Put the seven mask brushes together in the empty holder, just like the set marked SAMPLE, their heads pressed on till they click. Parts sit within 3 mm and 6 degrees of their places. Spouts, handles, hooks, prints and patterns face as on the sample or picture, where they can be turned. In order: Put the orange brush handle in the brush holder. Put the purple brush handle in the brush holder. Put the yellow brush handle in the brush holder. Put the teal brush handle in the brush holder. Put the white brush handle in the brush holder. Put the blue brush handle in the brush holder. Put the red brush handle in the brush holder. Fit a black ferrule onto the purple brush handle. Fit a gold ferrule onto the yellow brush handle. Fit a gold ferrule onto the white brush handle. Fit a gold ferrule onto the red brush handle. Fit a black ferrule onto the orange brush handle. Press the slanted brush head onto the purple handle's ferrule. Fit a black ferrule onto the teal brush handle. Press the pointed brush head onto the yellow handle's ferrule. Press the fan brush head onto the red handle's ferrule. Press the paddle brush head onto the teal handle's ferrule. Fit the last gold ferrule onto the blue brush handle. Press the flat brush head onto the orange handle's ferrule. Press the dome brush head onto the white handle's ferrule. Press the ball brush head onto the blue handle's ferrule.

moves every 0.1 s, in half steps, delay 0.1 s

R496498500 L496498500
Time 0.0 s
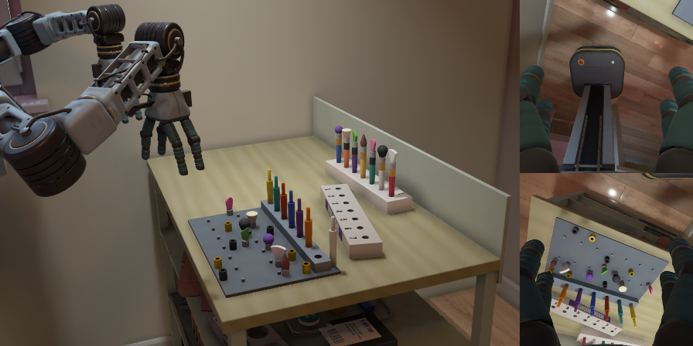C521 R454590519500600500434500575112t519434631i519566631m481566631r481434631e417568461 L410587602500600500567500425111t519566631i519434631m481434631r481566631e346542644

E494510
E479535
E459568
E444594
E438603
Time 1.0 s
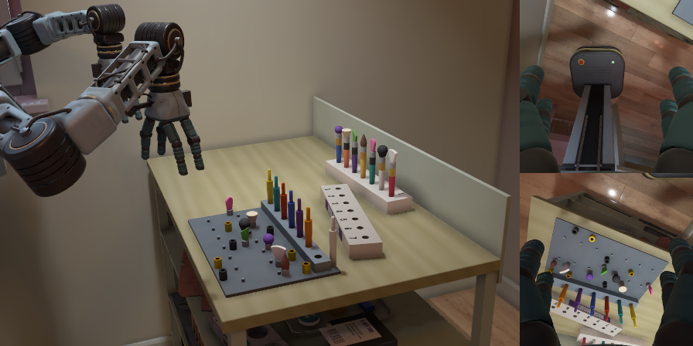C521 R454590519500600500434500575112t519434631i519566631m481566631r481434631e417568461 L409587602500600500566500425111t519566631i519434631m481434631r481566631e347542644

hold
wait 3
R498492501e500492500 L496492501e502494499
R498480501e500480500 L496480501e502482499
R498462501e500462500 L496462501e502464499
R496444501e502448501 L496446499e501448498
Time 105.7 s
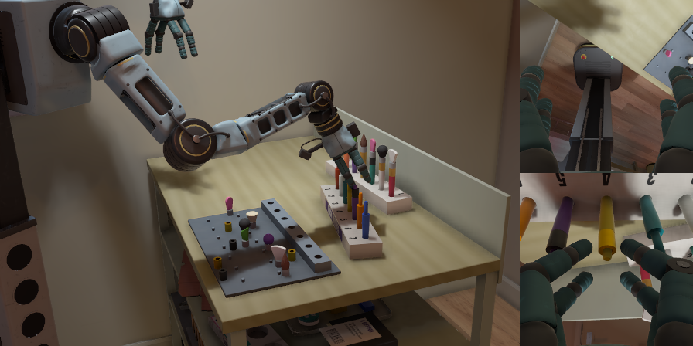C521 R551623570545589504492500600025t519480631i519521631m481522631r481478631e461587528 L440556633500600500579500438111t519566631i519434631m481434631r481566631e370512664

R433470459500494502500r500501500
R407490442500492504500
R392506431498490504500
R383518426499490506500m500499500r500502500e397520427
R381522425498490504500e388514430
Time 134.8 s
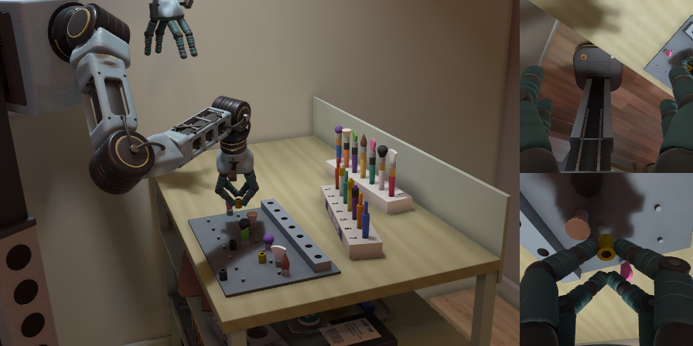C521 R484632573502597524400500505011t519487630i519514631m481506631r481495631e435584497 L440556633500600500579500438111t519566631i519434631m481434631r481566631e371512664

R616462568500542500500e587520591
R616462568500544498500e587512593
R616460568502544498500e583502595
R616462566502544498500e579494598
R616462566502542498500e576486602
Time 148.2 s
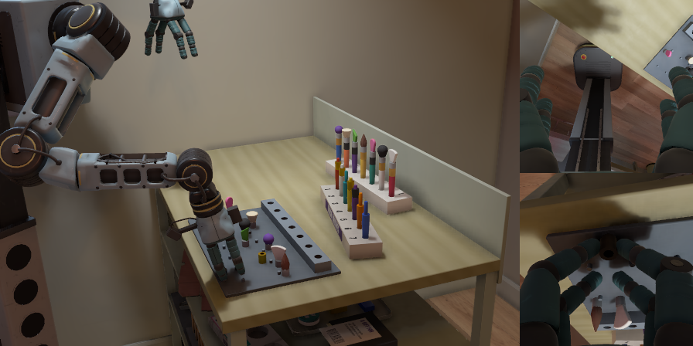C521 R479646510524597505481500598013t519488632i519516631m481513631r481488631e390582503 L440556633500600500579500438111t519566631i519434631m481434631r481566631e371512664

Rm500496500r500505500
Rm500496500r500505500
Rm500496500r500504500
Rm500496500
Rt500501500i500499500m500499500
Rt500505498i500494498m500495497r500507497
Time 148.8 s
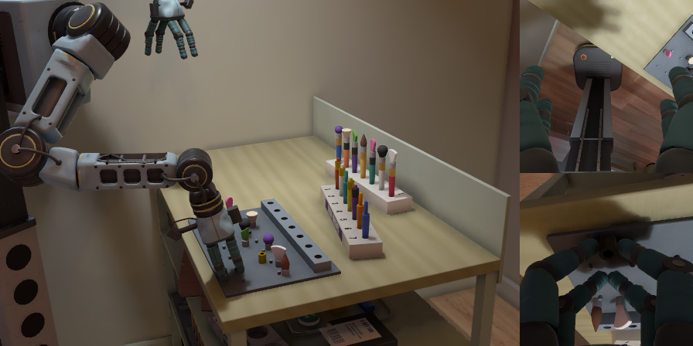C521 R479646510524597505481500598015t519486631i519517631m481508631r481494632e390582503 L440556633500600500579500438111t519566631i519434631m481434631r481566631e371512664

Rt500505500i500495500m500496500r500502499
Rt500501500i500499500m500499500r500502499
Rt500503499i500495498m500494498r500507497
Rt500506497i500489496m500489495r500512495
R498496500t500507497i500488495m500488494r500513494
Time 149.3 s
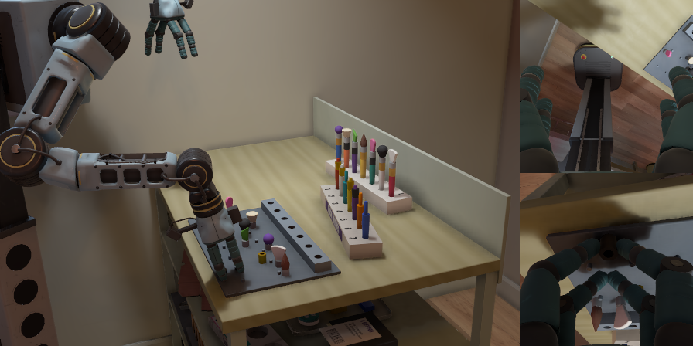C521 R479646510524597505481500598013t519487631i519516631m481508632r481495631e390582503 L440556633500600500579500438111t519566631i519434631m481434631r481566631e371512664

R498476500t500507497i500488496m500488494r500513494
R500454500
R509436505500504500500e509498491
R526428513500508500500e527508491
R557434528500514500500e564528493
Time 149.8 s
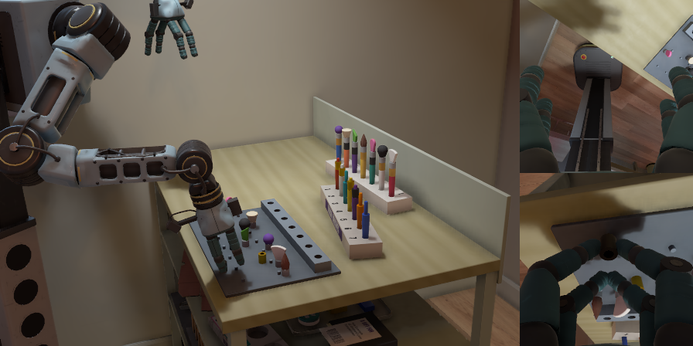C521 R480640510524597504482500598011t519489631i519515631m481507631r481496631e390581502 L440556633500600500579500438111t519566631i519434631m481434631r481566631e371512664

R587448543500520500500
R606458551500526500500
R617462556500528500500
R619462557500530498500
R619460557500530498500
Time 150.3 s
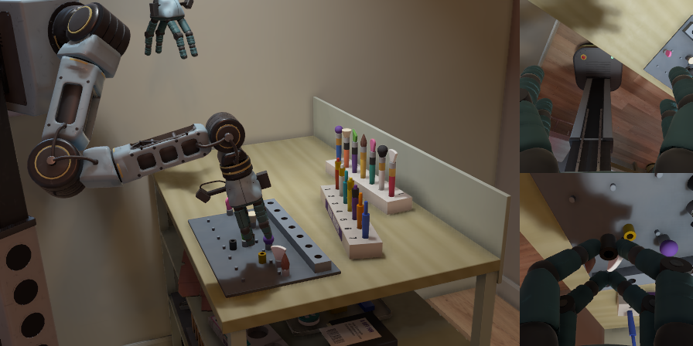C521 R496630518524597501495500600011t519489631i519515631m481507631r481496631e409588502 L440556633500600500579500438111t519566631i519434631m481434631r481566631e371512664

R619460557500530498500
R619460557500530498500
R619462557500530498500e639496553
R619462557500530498500e633486560
R619462557500530498500
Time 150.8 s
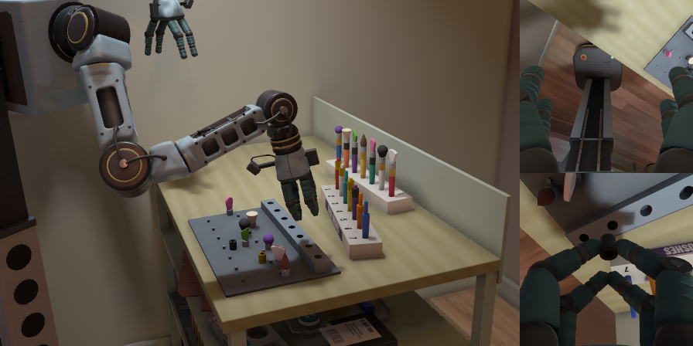C521 R520623529523597496516500599011t519489631i519515631m481507631r481496631e437591508 L440556633500600500579500438111t519566631i519434631m481434631r481566631e370512664

R617462557500528498500
R615462558500528498500
R611466554500528498500
R589478542500522498500
R566492531500516498500
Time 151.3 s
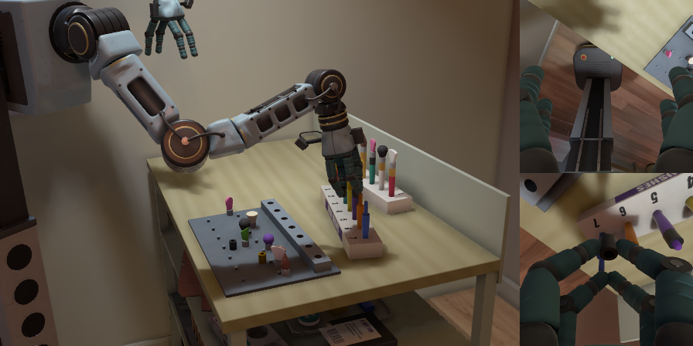C521 R544617541522597491535501594011t519489631i519515631m481507631r481496631e462584521 L440556633500600500579500438111t519566631i519434631m481434631r481566631e370512664

R536500518
R515502510502504496500
hold
R498500502
hold
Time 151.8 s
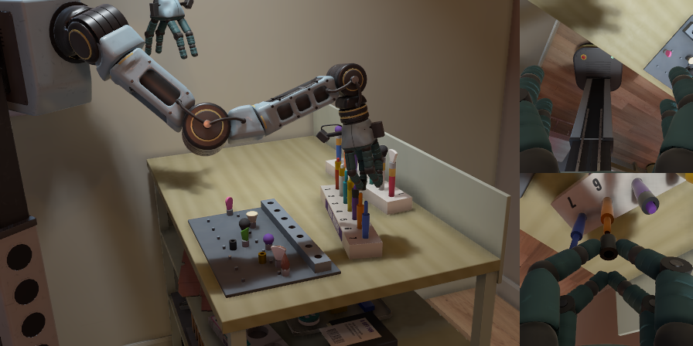C521 R553616545522597489542500591011t519489631i519515631m481507631r481496631e469579527 L440556633500600500579500438111t519566631i519434631m481434631r481566631e370512664

hold
hold
hold
R494502499
R490504499
R490506499
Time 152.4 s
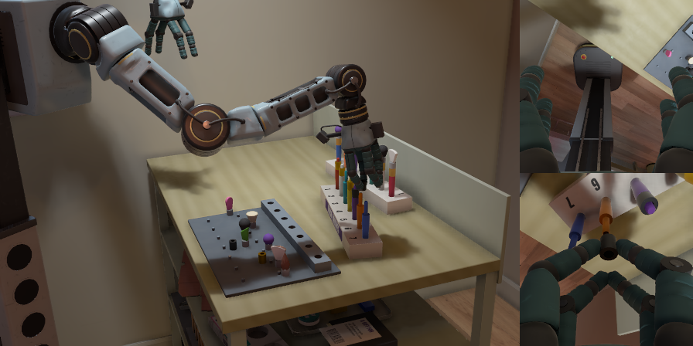C521 R553616545522597490542500591011t519489631i519515631m481507631r481496631e469579527 L440556633500600500579500438111t519566631i519434631m481434631r481566631e370512664

R492506501
R496506500
R498506500
R498506500
R496506498
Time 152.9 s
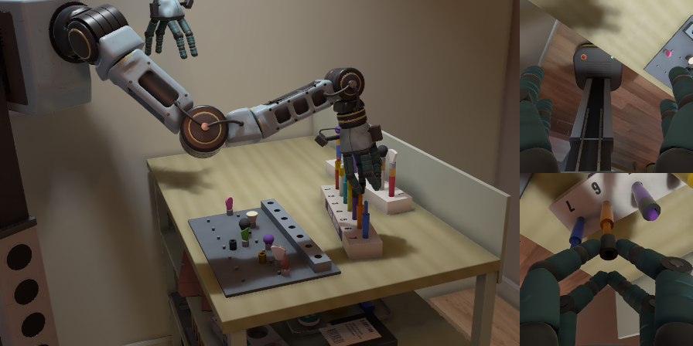C521 R552618545522597490542500591011t519489631i519515631m481507631r481496631e468580527 L440556633500600500579500438111t519566631i519434631m481434631r481566631e370512664

R496506498
R496506498
hold
Ri500488495
hold
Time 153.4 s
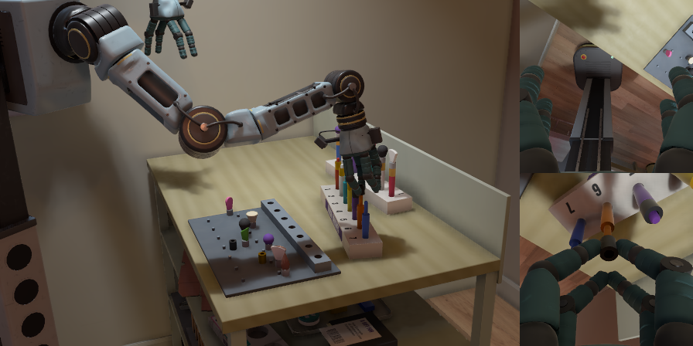C521 R552619545522597490542500591011t519489630i519515631m481507631r481496631e468580527 L440556633500600500579500438111t519566631i519434631m481434631r481566631e370512664

hold
Rt499514493i500476488m500476486r500524485
Rt499525486i500462475m500463472r500537470
R498504500t500531479i500455463m500456459r500543457
R498504500500500500500r500543457
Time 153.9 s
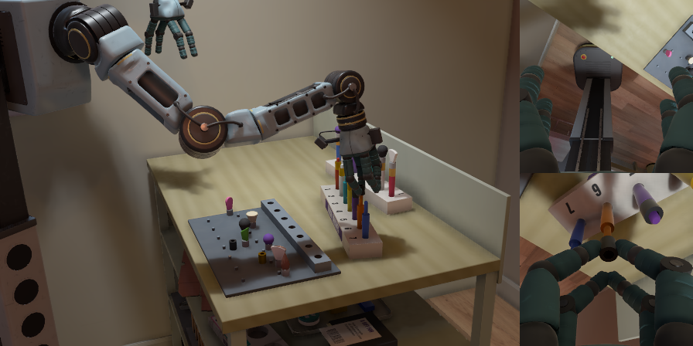C521 R552619545522597490542500591009t518490630i519514630m481506631r481497631e468580527 L440556633500600500579500438111t519566631i519434631m481434631r481566631e370512664

R498506500i500455462m500457458
R498508498t500529481
R498510498
R498510498
R498512498
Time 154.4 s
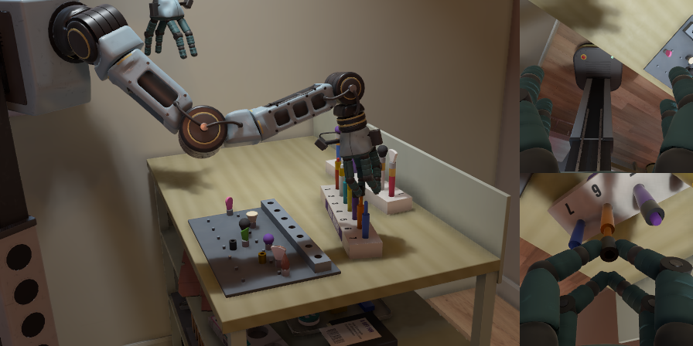C521 R552620545522597490542500591008t519490629i519514630m481506631r481497631e468580527 L440556633500600500579500438111t519566631i519434631m481434631r481566631e370512664

R498516500
R498520500
R498524500
R498528498
R498532498
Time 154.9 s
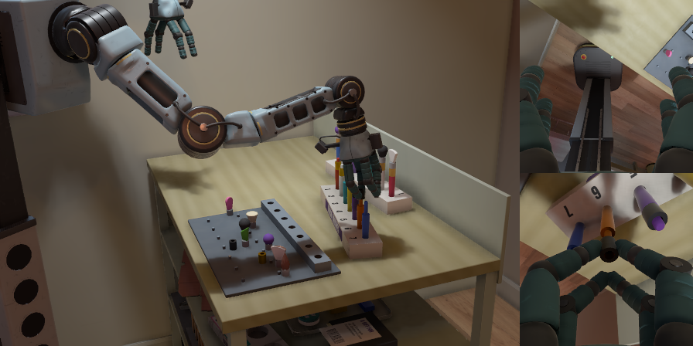C521 R552623545522597490542500591008t519490629i519514630m481506631r481497631e468581527 L440556633500600500579500438111t519566631i519434631m481434631r481566631e371512664

R498532498
R498530500
R498524500
R498516500
R498510500
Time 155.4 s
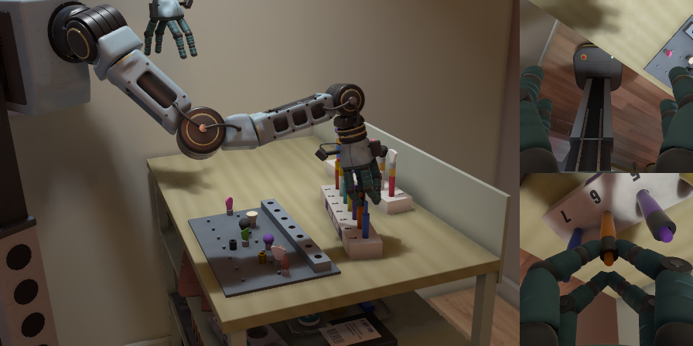C521 R552626545522597490542499591008t519490629i519514630m481506631r481497631e467581528 L439556633500600500579500438111t519566631i519434631m481434631r481566631e371512664

R498504500
hold
hold
hold
hold
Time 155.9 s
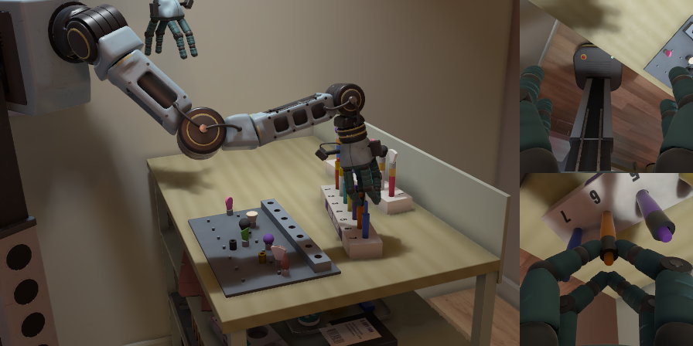C521 R552626545522597490542500591008t519490629i519514630m481506631r481497631e467581528 L440556633500600500579500438111t519566631i519434631m481434631r481566631e371512664

R498498500500500500500
hold
hold
hold
hold
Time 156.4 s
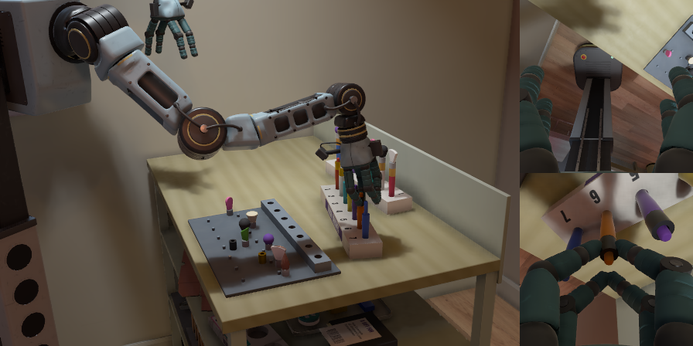C521 R553626545522597490542500591008t519490629i519514630m481506631r481497631e468581528 L440556633500600500579500438111t519566631i519434631m481434631r481566631e371512664

R496498500
Rm500458458r500542457
Rm500459458r500541457
Rt500529482i500455461m500459459
Rt500524487i500461471m500465470r500535468
Rt500510496i500483492m500487491r500513491
Rt500499500i500501500m500505500r500495500
Rt500497499i500503500m500508500r500492500
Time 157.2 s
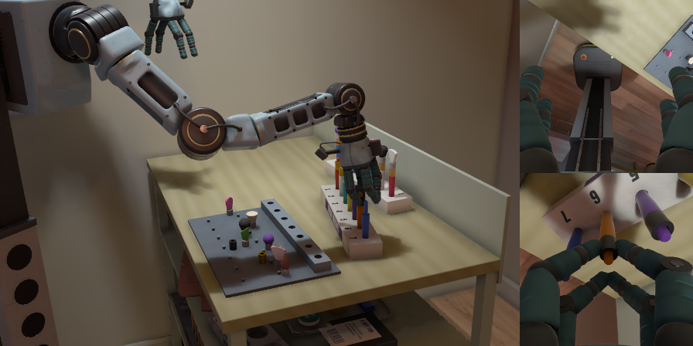C521 R552626545522597490542500591009t519489630i519515630m481507630r481496630e467581528 L440556633500600500579500438111t519566631i519434631m481434631r481566631e370512664

Rt500496500i500504500m500509501r500490501
Rt500491500i500508500m500514501r500483501
Rt500490502i500508501m500511501
Rt500495501i500503500m500507500r500491500
R496494498i500498500m500502500
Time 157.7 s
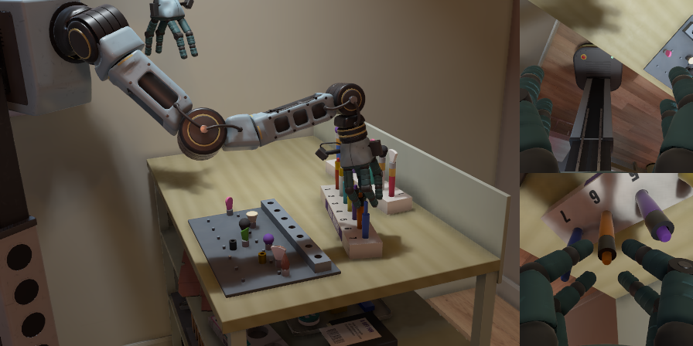C521 R553626545522597490542500591028t519479631i519523631m481521631r481480631e467581528 L440556633500600500579500438111t519566631i519434631m481434631r481566631e370512664

R496482498
R494464499m500499500r500501500
R474452499498502498500
R447448498498504498500m500499500
R413470498498508496500
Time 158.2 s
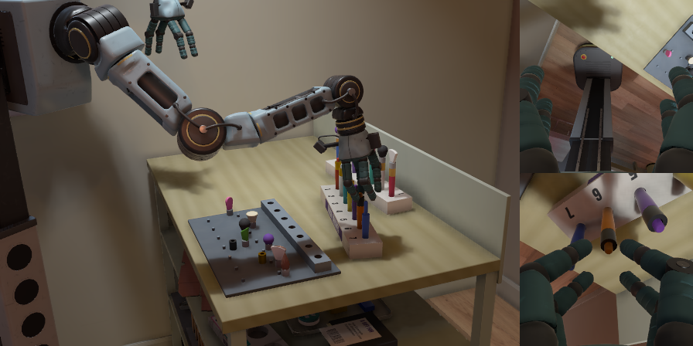C521 R551621545522597490542500591025t519479631i519520631m481522631r481479631e467581527 L440556633500600500579500438111t519566631i519434631m481434631r481566631e370512664

R385496497497510494500m500499500
R367518495497514494500m500499500r500501500
R358528494495514494500
R356532494496514496500
R356534494496514496500
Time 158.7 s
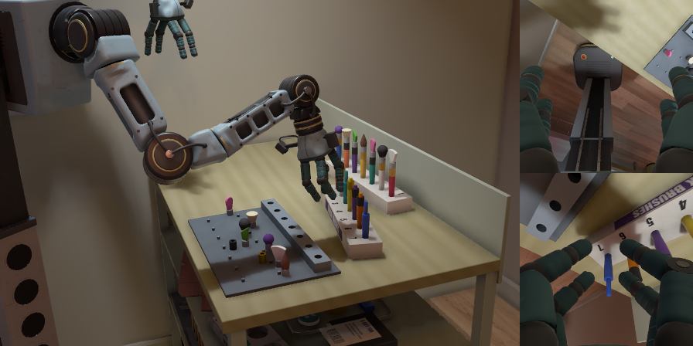C521 R528621544526596486549500587025t519479631i519520631m481520631r481480631e451591520 L440556633500600500579500438111t519566631i519434631m481434631r481566631e370512664

R356534494498514496500
R356534494495514494500
R359534495495514494500
R365534495496514496500
R385532497498512496500
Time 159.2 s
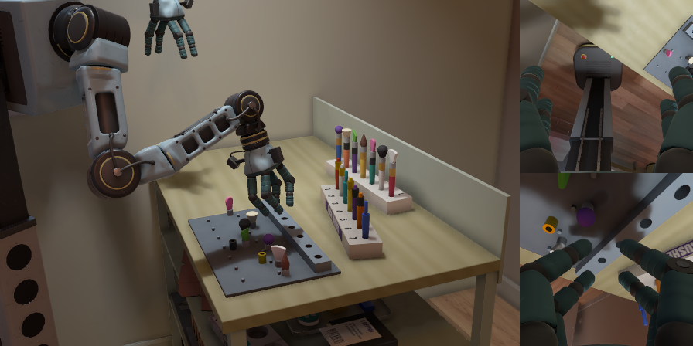C521 R501628543528594481556500583025t519479631i519520631m481520631r481480631e426596513 L440556633500600500579500438111t519566631i519434631m481434631r481566631e371512664

R411528498498510498500
R443520498
hold
hold
hold
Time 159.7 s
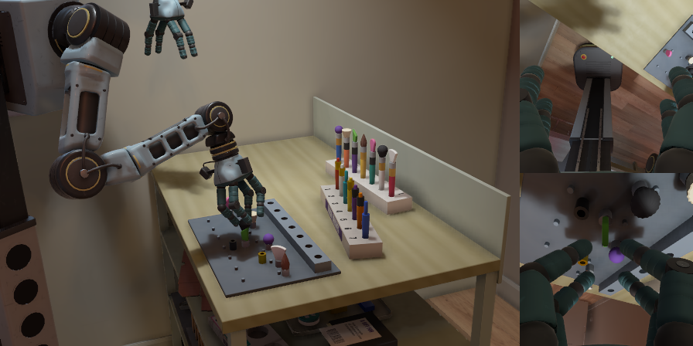C521 R487633543529593478560500580025t519479631i519520631m481520631r481480631e411594510 L440556633500600500579500438111t519566631i519434631m481434631r481566631e371512664

hold
hold
R502512496t500502499i500497499m500497499r500503499
R505528493t500510496i500484494m500484494r500517494
R507540493500498498500t500503500i500495499m500494499r500506499
R504542496t500511496i500482493m500482492r500518492
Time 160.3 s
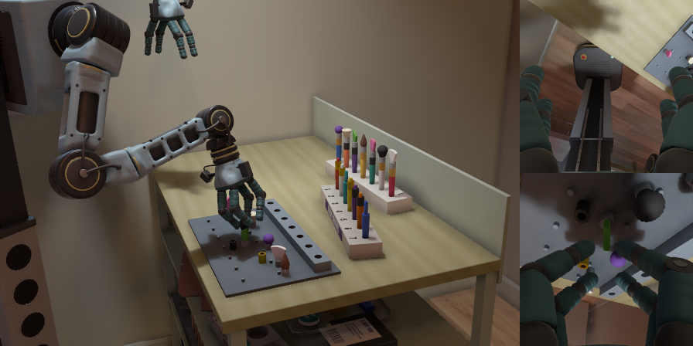C521 R488635542528593478561500580013t519485629i519513628m481513629r481487629e410594510 L440556633500600500579500438111t519566631i519434631m481434631r481566631e371512664

R500530498t500499501i500500501m500500501r500500501
Rt500497502i500507503m500507503r500492503
Rt500493504i500512505
Rt500496502m500508503
Ri500504501
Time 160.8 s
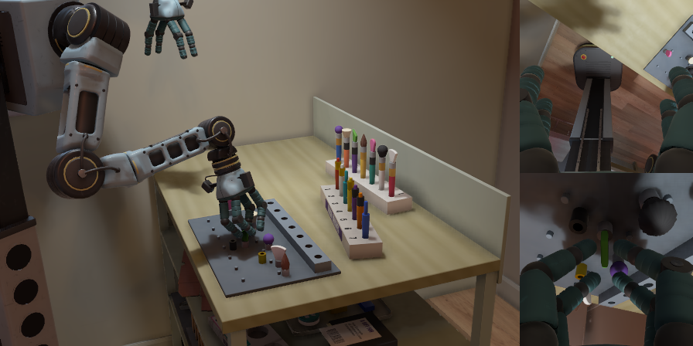C521 R488640542529593478560500580017t519483631i519516630m481515630r481485630e409593510 L440556633500600500579500438111t519566631i519434631m481434631r481566631e371512664

hold
Rt500505500i500495500m500496500r500504500
hold
Rt500505500
Rt500506500i500495500m500496500r500504500
Rt500505500i500495500m500496500r500504500
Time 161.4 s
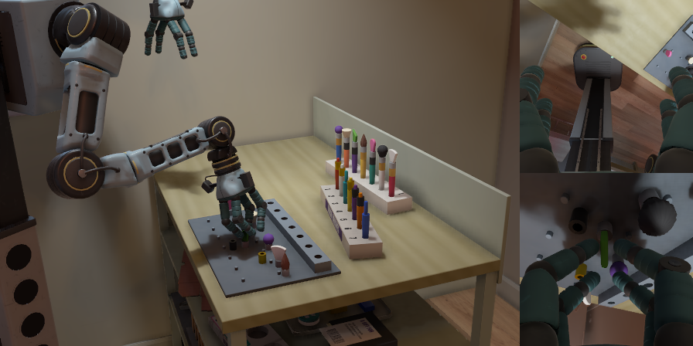C521 R488640542529593478560500580012t519486631i519514631m481514631r481486631e409593510 L440556633500600500579500438111t519566631i519434631m481434631r481566631e371512664

Rt500506500i500495500m500496500r500504500
Ri500497500m500496500r500504500
Rt500500499i500500499m500496500r500504500
Ri500500499m500496500r500504500
Rm500496500r500504500
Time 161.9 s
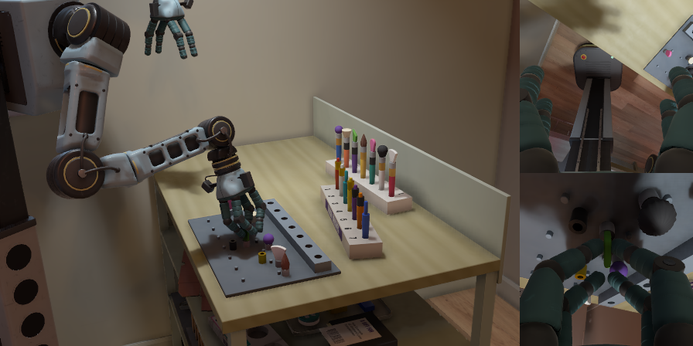C521 R488640542529593478560500580005t519491632i519512632m481508631r481491631e409593510 L440556633500600500579500438111t519566631i519434631m481434631r481566631e371512664

Rt500509497i500488495m500491496r500509496
Rt500522489i500469482m500473482r500527482
Rt500531480i500457466m500461465r500539465
Rt500532477i500455460m500459461r500541461
R498496498
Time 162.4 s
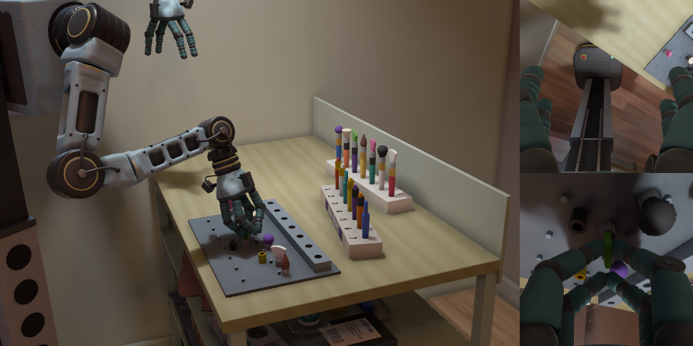C521 R488640542529593478560500580000t519493630i519510631m481505630r481495630e409593510 L440556633500600500579500438111t519566631i519434631m481434631r481566631e371512664

R498480498
R498460500
R504438502500504500500
R517426504500508500500
R547432509500520500500
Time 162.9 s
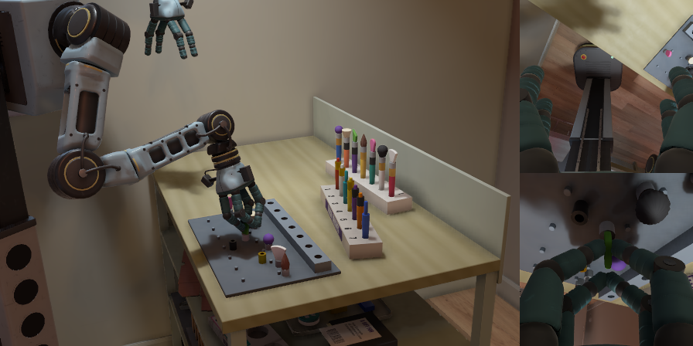C521 R488635542529593479560500580000t519494630i519510631m481504630r481495630e410593510 L440556633500600500579500438111t519566631i519434631m481434631r481566631e371512664

R578442516500532500500
R601452521500542500500
R611454524500546500500
R615454523500546500500e631504594
R617454523500548498500e617496628
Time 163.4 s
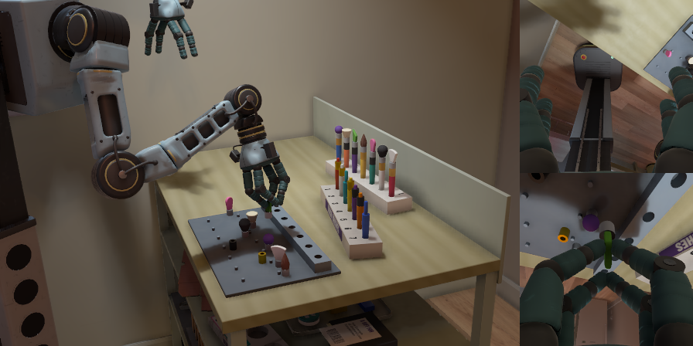C521 R503624545523593473575500566000t519494630i519510631m481504630r481495630e429598521 L440556633500600500579500438111t519566631i519434631m481434631r481566631e371512664

R614454526500546498500e606484643
R612456528500546498500e607466633
R612456530500546498500
R614456528500546498500
R612458526500544498500
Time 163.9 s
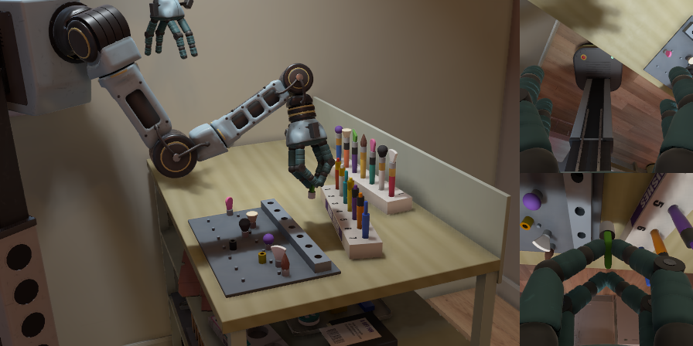C521 R527616550513594467593500538000t519494630i519510631m481504630r481495630e452594545 L440556634500600500579500438111t519566631i519434631m481434631r481566631e370512664

R605462523500542498500
R583476519500534498500
R560490514500526496500
R533500508
hold
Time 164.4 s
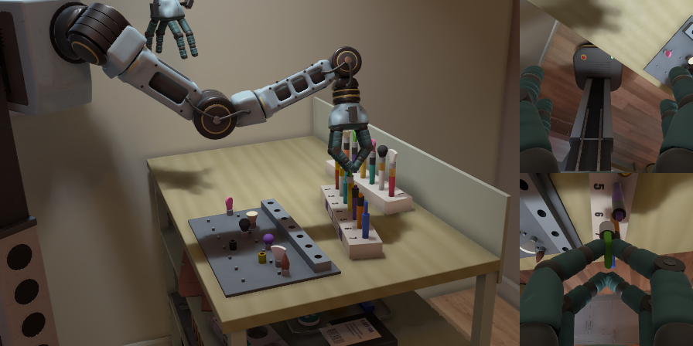C521 R546610554503593464599501511000t519494630i519510631m481504630r481495630e472577555 L440556633500600500579500438111t519566631i519434631m481434631r481566631e370512664

hold
hold
hold
hold
R496502502500498500500
R496504502500496500500
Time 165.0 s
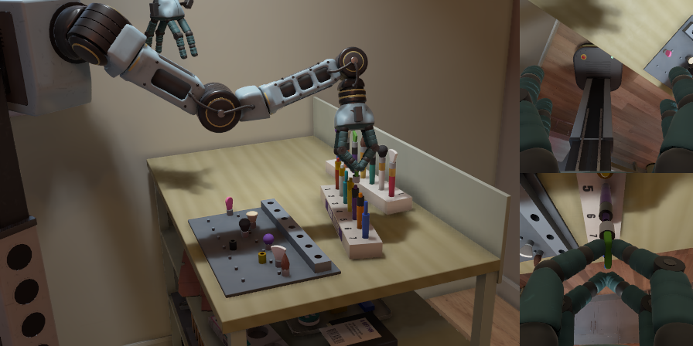C521 R548611555503593464600500509000t519494630i519510631m481504630r481495630e473575556 L440556633500600500579500438111t519566631i519434631m481434631r481566631e370512664

R496506502
R496506502
R496506500t499530478i500455459
R496506500
R496508500
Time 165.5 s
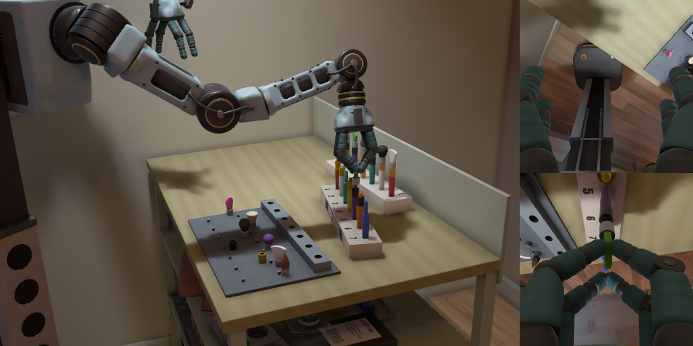C521 R548612555504593464599500510000t519494630i519510631m481504630r481495630e473576556 L440556633500600500579500438111t519566631i519434631m481434631r481566631e370512664

R496508500
hold
R498502498
hold
hold
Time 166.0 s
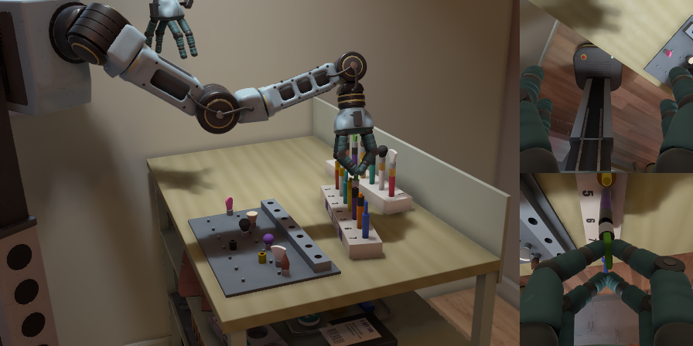C521 R548613555504593464599500510000t518494630i519510631m481504630r481495630e473576556 L440556633500600500579500438111t519566631i519434631m481434631r481566631e370512664

hold
R494504499
R492506499
R492512499
R494516499t501529479
